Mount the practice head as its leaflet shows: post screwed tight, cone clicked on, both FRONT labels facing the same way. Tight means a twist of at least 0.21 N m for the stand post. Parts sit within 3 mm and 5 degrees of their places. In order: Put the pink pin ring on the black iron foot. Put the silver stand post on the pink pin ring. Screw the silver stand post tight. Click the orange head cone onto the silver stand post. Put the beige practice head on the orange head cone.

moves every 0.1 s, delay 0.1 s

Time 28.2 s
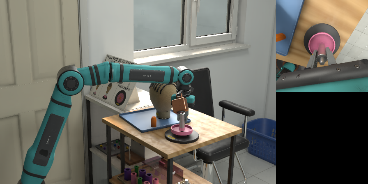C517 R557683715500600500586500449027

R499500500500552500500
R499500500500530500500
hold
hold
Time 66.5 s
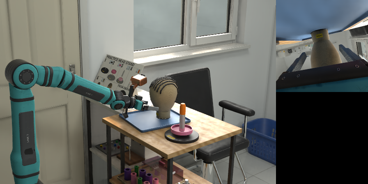C517 R522684774584530545453500588110

hold
R505500502
R511501505
R518503509
R522503512501500499500
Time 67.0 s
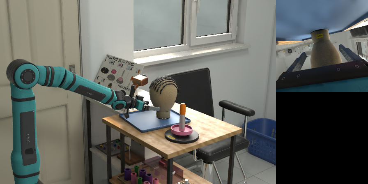C517 R525685775584530545452500588110

R522503512502500498500
R520503511502500496500
R517502508503501495500
R514501507503501494500
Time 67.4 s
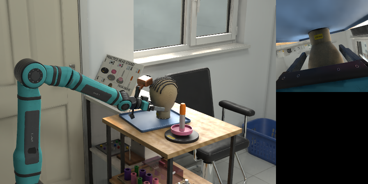C517 R532686779585526546453500588110

R512499506503500495500
R510498506502500496500
R508496504
R505497503
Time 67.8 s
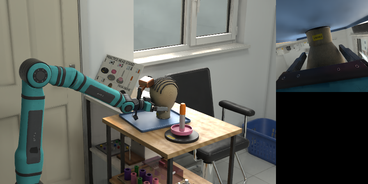C517 R535686781586521546453500588110

hold
R502499501
hold
R501499500500500500460
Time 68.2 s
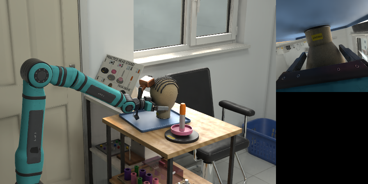C517 R536686781587520546453500588110

R501500499500500500460
R500500499500500501490
R500499499500500501490
R500499499499500501490
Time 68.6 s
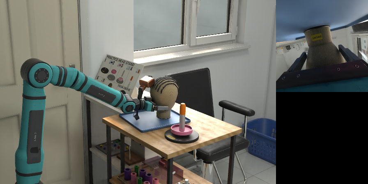C517 R536686781586520546453500588106

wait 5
R500491500502500496500
R500482499504500492500
R501467498507500487500
R501456493509500484500
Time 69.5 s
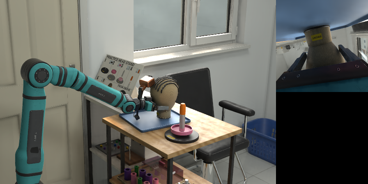C517 R536684781587516547453500588106

R504454480508500486500
R507457466506499490500
R510460454
R511461448
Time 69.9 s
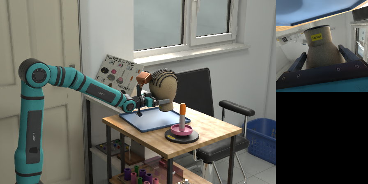C517 R538670775588500548452500588106

R512461447
R512460447501500499500
R512458449501499499500
R512456450501498499500
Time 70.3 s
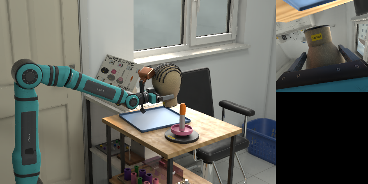C517 R542659759587499549451499587106

R511455452501498499500
R511453454501498499500
R511454453500497499500
R511458451500497499500
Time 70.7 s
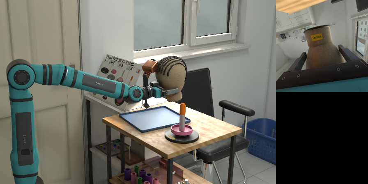C517 R546645744586499551449499586106

R512468446499496501500
R512479443499497502500
R512490444498497503500
R511496449498498504500
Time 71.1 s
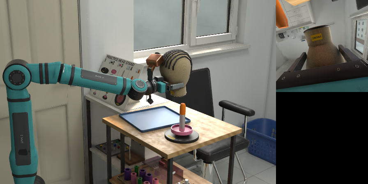C517 R550636727583501555445499583106

R509501459498499504500
R506503470498499503500
R503503481
R501502489
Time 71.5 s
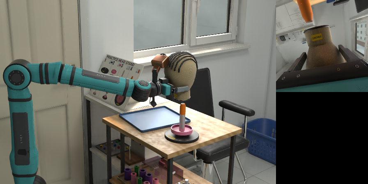C517 R553637714582506557443499582106

R500500495500500500500
hold
R499498499
hold
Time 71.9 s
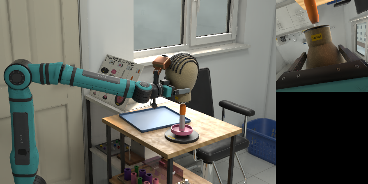C517 R554638712582507557443499582106

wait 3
R498497501
hold
hold
R500502502499499502500
R502507503497499504500
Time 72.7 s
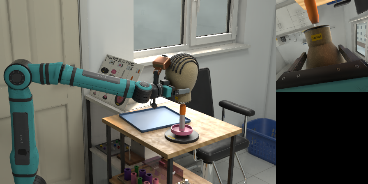C517 R553638712582507557443499582106

R503512504495499506500
R503515504496499506500
R501516503497500504500
R500517501499500502500
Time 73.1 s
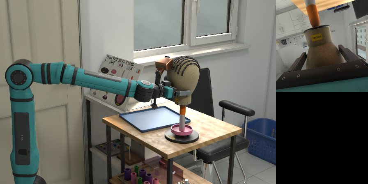C517 R555643713581516557442499582106

R499517501
R498516500
R498514500
R498511500
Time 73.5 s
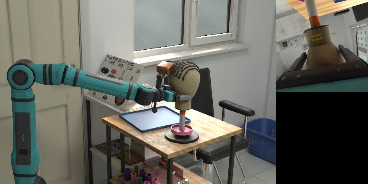C517 R555649713580518557442499582106

R498510500
R499508500
R499505501
hold
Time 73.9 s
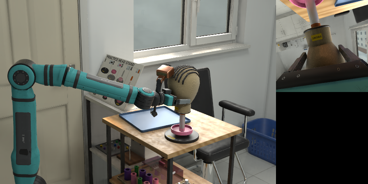C517 R555653713580518557442499582106

hold
hold
R499500501500500501510
hold
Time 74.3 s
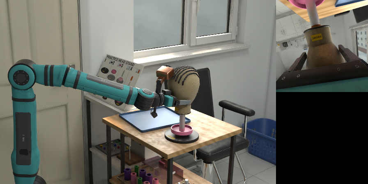C517 R555654713581517557443499582108

R498500500
R493500496
R487501491
R480501487499500500500
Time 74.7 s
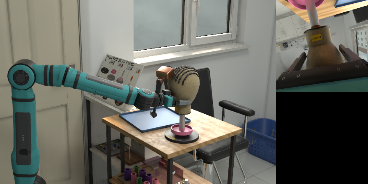C517 R554654712580518557443498582110

R474501483
R468501478498500502500
R463501474497500503500
R460501472496500505500
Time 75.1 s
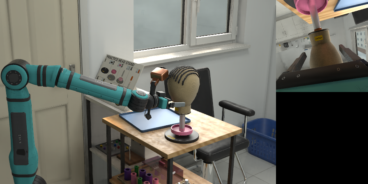C517 R545655706580520557442499582110

R460501473495500505500
R467501478
R475500483497500503500
R484501489
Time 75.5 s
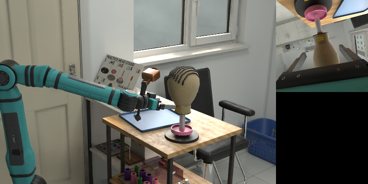C517 R534655699579525556442500582110

R490500493499500502500
R494499497
hold
hold
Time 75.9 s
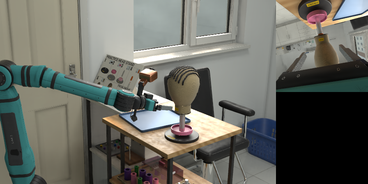C517 R531656697579527555442500582110

hold
hold
hold
hold
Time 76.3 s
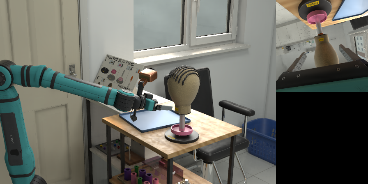C517 R531655697579527555442500582110

hold
hold
hold
hold
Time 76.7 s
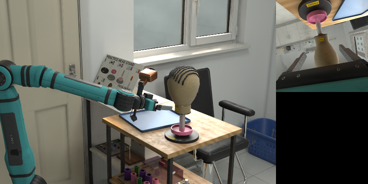C517 R531655697579527555442500582110

done
